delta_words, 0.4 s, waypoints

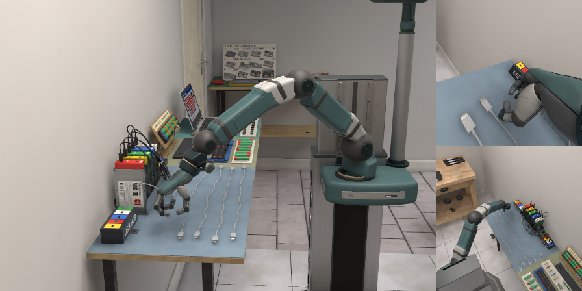R -147 629 1377, 4 99 -16, -97 0 -23, 8, tips 17 30 106, 18 64 108, 6 43 73. Base. Camera 681, -1 29 96, 100 2 0

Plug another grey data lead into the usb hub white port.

R right 20 down 35 near 3 tipnear 4 cw 5 tipright 1 close 1t500501500i500500501m500500500 B500500500
